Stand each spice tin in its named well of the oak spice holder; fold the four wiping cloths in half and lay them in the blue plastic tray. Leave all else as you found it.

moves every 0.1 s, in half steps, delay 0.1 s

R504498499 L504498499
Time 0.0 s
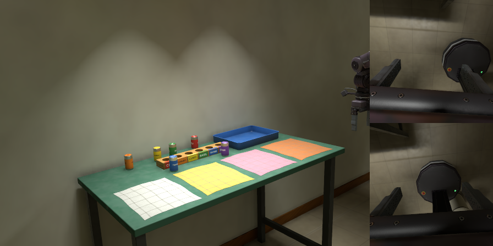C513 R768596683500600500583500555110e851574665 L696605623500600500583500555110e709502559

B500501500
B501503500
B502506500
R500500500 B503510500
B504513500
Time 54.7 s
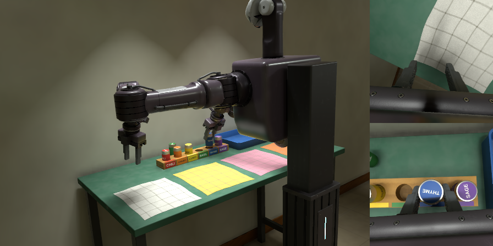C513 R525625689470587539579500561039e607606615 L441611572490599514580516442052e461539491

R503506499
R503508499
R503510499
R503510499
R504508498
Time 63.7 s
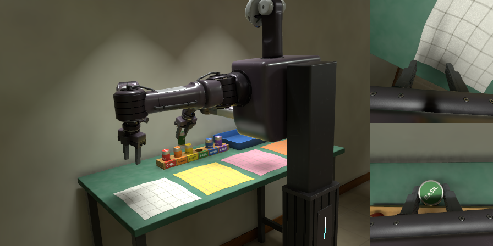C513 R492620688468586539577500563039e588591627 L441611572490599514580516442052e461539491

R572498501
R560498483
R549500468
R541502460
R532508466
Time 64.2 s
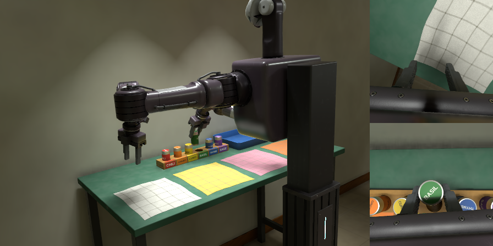C513 R507620682468586539577500563039e598601620 L441611572490599514580516442052e461539491

R523514477
R513518487
R506516495
R502510497
R501506498
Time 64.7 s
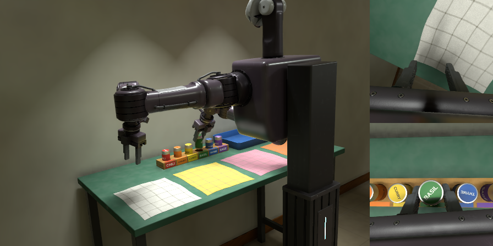C513 R510624679468587539577500563039e602603618 L441611572490599514580516442052e461539491

R503502499
hold
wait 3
R503500499
R503504499
R503508499
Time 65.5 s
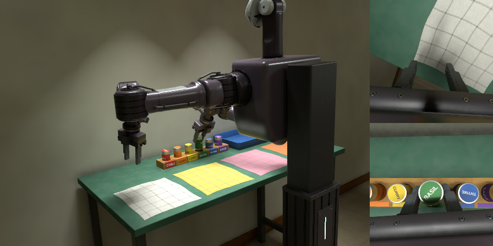C513 R510625679468587539577500563039e603603618 L441611572490599514580516442052e461539491

R501510498
R501510498
R503508499
R504508501
R503510499
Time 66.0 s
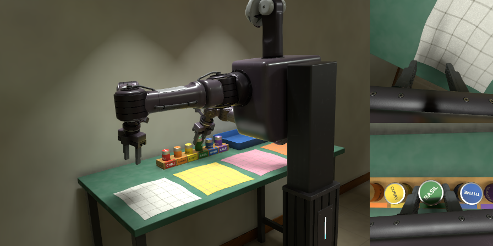C513 R510628679468587539577500563039e604603619 L441611572490599514580516442052e461539491

R503510499
R503508499
R503508499
R503510499
R503510499
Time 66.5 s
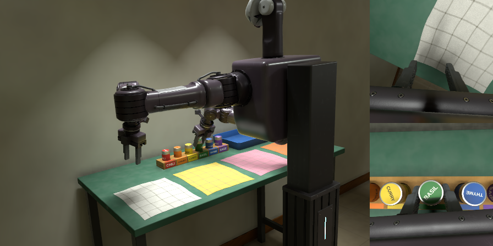C513 R510631679468587539577500563039e605603619 L441611572490599514580516442052e461539491

R503508499
R503508499
R504506498
R504508498
hold
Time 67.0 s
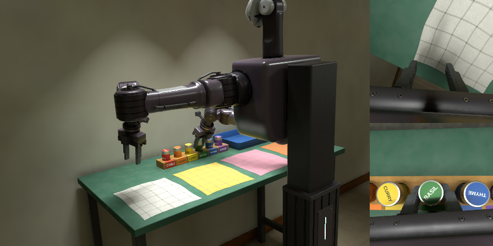C513 R510633679468586539577500563039e606603620 L441611572490598514580516442052e461539491

R503498499500500500500
hold
hold
hold
hold
hold
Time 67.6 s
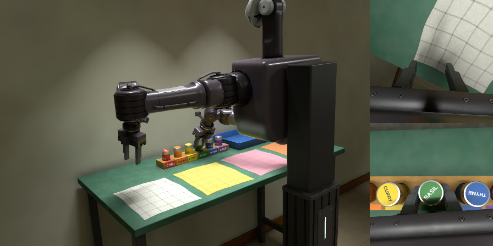C513 R510633679468586539577500563039e606603620 L441611572490599514580516442052e461539491

R503500499500500500512
hold
hold
hold
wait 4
R503494499 L503494499
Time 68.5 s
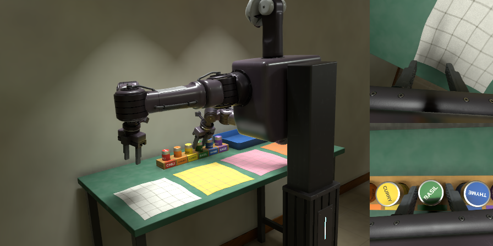C513 R510633679468586539577500563051e606603620 L441611572490599514580516442052e461539491

R503484499e496484502 L503484499e498486503
R501470498e496468502 L503470499e498470503
R504456498e494458501 L503458499e498462503
R504448498e493456500 L504448498e497460505
R503450499e492456502 L504448498e497458505
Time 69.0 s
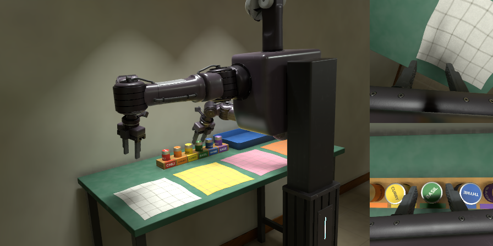C513 R510624679468586539577500563051e606596619 L441602572490599514580516442052e461531491

R503456499e495458504 L503456499e497460505
R503460499e496458502 L503460499e497462505
R503458499e496456502 L503458499e497462505
R503456499e496456502 L503456499e497460505
R503458499e496456502 L503456499e497460505
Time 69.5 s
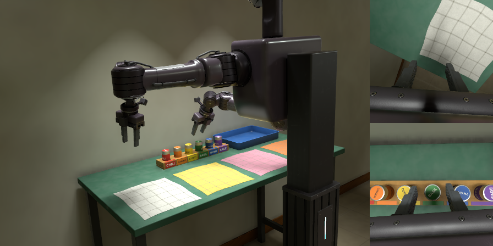C513 R510611679468586539578500563051e606584619 L441589572490599514580516442052e461520491

R503460499e496456502 L503458499e497458505
R503460499e498456503 L503460499e497458505
R503466499e499456504 L503466499e497460505
R503478499e501466506 L504478498e497470505
Re499484504
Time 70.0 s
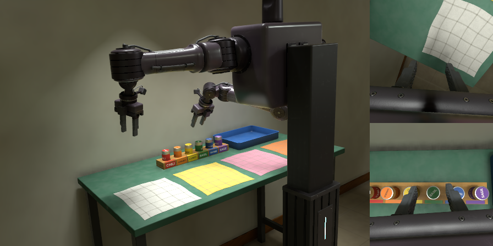C513 R510603679468586539577500563051e606573619 L441581572490599514580516442052e461509491

hold
hold
hold
hold
R506500492499494497500 L511504502
R511504483499490497500 L520510506500502500500
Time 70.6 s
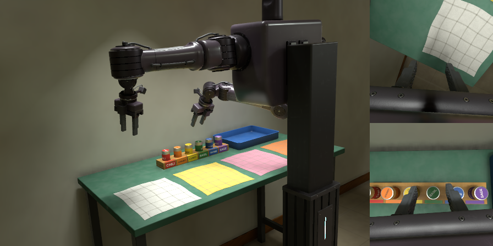C513 R510603679468586539577500564051e606574619 L441581572490598514580516442052e461509491

R516510472499484494500 L532522510498506499500
R522516464500476490500 L543530512496508499500
R524520458498472489500 L549534514496508499500
R525520456498472489500 L550538515497508498500
R526520455498472489500 L552538516497508498500
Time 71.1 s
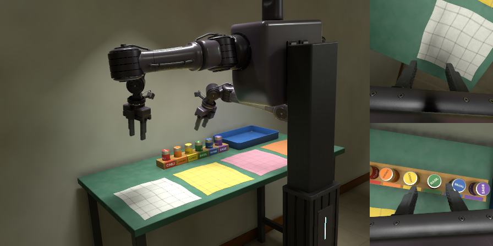C513 R514607670468589531562495578051e608577612 L451589576492599512576514437052e459511495

R526518455498470489500 L552538516498508499500
R524520454496470488500 L550538515497508501500
R526520455497472486500 L550538515496508499500
R526520455499472487500 L550538515497508498500
R526520455498472489500 L549536516497508498500
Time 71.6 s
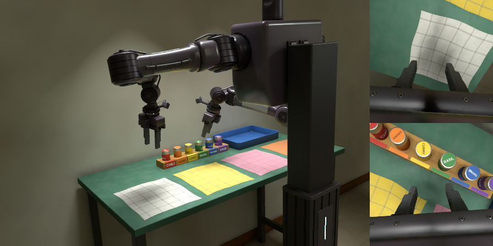C513 R521614657472594520535491593051e608580602 L465602580494599509571510430052e456515504

R526520455498470489500 L552536516497510498500
R528520456498470489500 L550538515497508498500
R528520456498472489500 L550538515496508499500
R526520455499472487500 L552538516497508501500
R526520458499472487500 L552538516498508499500
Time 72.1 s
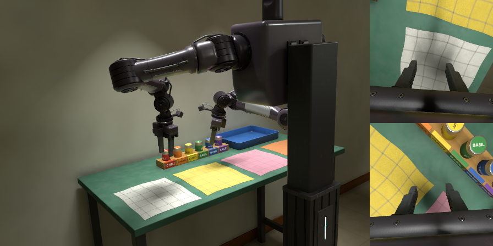C513 R527619645477597512509490599051e607582592 L477611585496600506565507425052e455522516

R525518459498474489500 L547534513497508498500
R516510472497484493500 L529520507
Re505502489
Re518504495
R503498499500500500500
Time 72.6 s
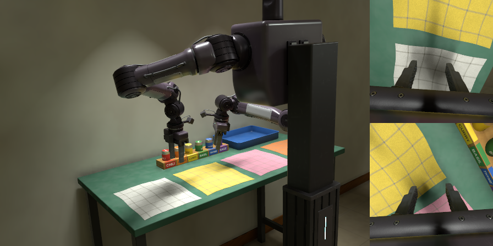C513 R531622639482598507494491599051e609582586 L485618587498600504562505422052e456526522

Re514502500
R507502493501496498500 L511504502500502500497
R517512475500484493500 L530520509498506499497e503510531
R526518462498474489500e511502481 L546534514496508499500
R528520456498470489500 L549538516497508501500
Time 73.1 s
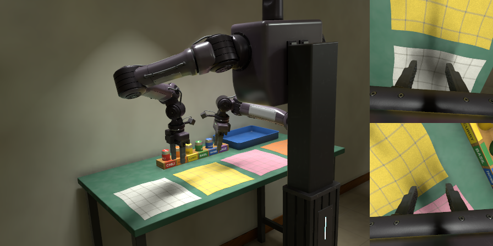C513 R533624635485599506485492599051e612583583 L489621588498600503560504420049e456528527

R528518456498470489500 L550538515498508499500
R528518456498472489500 L550538515497508498500
R528520456498472489500e518500488 L544538513497506498500
R528520459498472489500 L532536510498504499500
R525524464498474489500 L521532505500504500500
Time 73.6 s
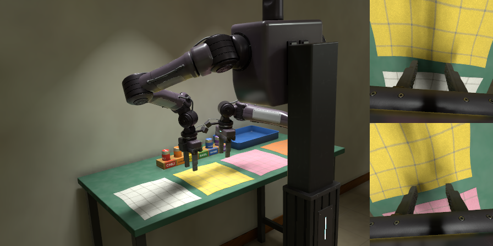C513 R540630623495600501458497591051e617583578 L501632592500600500554500416049e460536538

R518528474500482493500 L511530502
R512534482501490496500 L504528501
R506536492498494499500 L503528499
R504536498 L503526499
R503530499500500500500 L501520498
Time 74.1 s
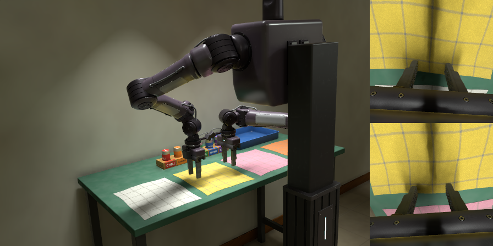C513 R544640618500600500446500584051e622583582 L503641593500600500553500415049e463540539

R500524500 L501514498
R501516498 L501510498
R503506499 L503506499
hold
R503500499
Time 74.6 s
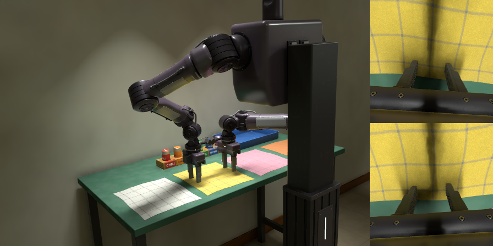C513 R543644618500600500446500584051e623583585 L503644593500600500553500415049e463541540

hold
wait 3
R500498500
hold
R502500501
hold
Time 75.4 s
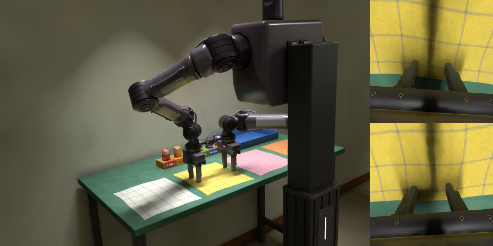C513 R543644618500600500446500584051e623583586 L503644593500600500553500415049e463541539

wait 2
R501500498 L503500499
R501502498 L503502499
R503502499 L501504498
R503502499 L501506498
R503502499 L503506499
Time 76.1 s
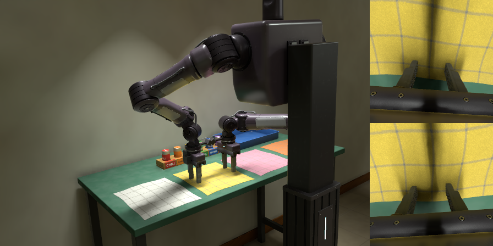C513 R543644618500600500446500584051e623583586 L503645593500600500553500415049e463541540

R503502499500500500494 L503504499500500500496
L503504499
L503504499
R501500498
R501500498500500500495 L503504499500500500494
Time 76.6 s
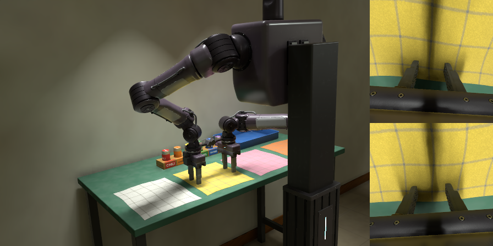C513 R543645618500600500446500584045e623583587 L503646593500600500553500415045e464542540

hold
R502502501500500500495 L500504500500500500494
hold
R501502498500500500495 L501502498500500500495
R501502498
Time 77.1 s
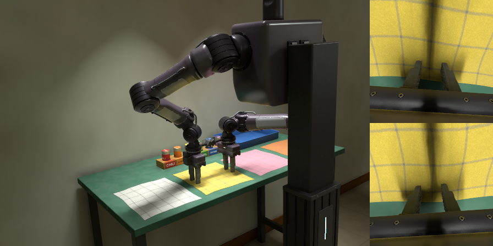C513 R543645618501600500446500584030e623583587 L503646593500600500553500415030e464542540

R501502498500500500495 L501502498500500500495
R503502499
R503502499 L502504497500500500497
hold
R503502499500500500495 L502504497500500500497
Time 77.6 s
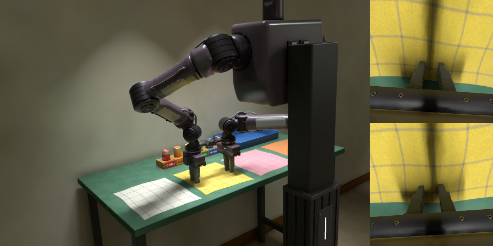C513 R543646618501600500446500584025e623583587 L503646593500600500553500415023e464542540

R503504499
L501504498500500500497
hold
R503504499500500500495 L501502498500500500496
hold
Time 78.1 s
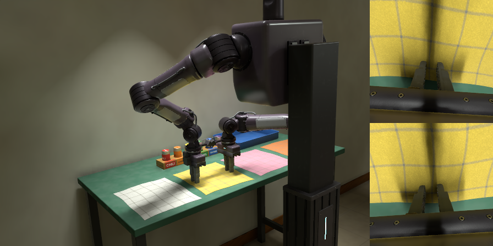C513 R543646618500600500446500584016e623583588 L503646593500600500553500415015e464542540

R503502499500500500494 L503504499500500500495
hold
R501504498499500502497 L503504499500500500497
hold
R503504499500500500495 L501504498500500500495
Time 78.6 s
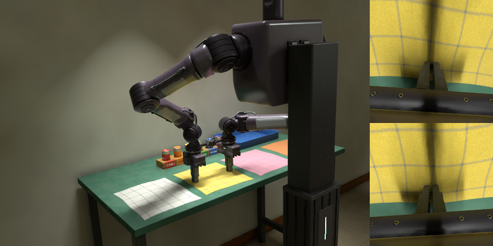C513 R543646618500600500446500584004e624583587 L503646593500600500553500415005e464542540

R503502499
hold
R503504499
hold
R503502499 L501502498
L501504498
hold
R503504499
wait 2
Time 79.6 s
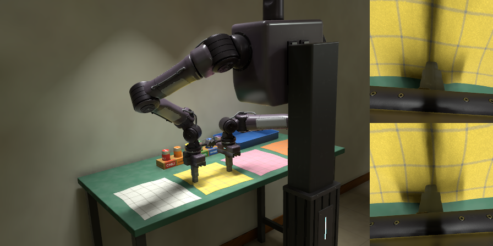C513 R543646618500600500446500584000e624583588 L503646593500600500553500415000e464542540

R503498499 L501498498
R503492499 L501492498
R501484498 L503484499
R501480498 L503478499
R503482499 L501482498
R503486499 L503486499
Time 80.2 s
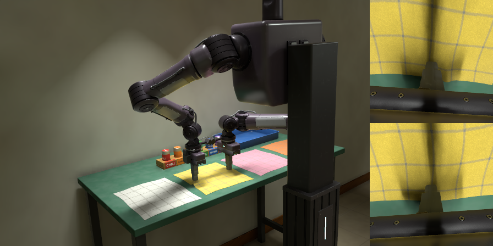C513 R543643618500600500446500584000e623583585 L503643593500600500553500415000e463540539

hold
hold
hold
R503498499
R503498499500502500540 L501498498500500500540
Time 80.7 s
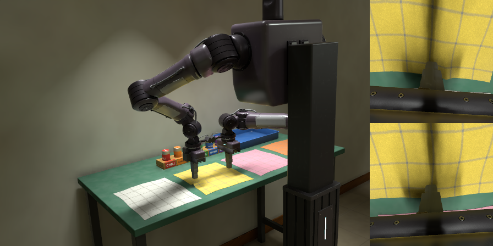C513 R543641618500600500446500584000e622583584 L503642593500600500553500415000e463540539

R503500499500502500540 L501498498500500500540
R503500499500500500540 L501498498500500500540
R503498499500498500540 L503500499500500500540
R501498498500500500540 L503500499500500500540
R501500498500500500540 L503500499500500500540
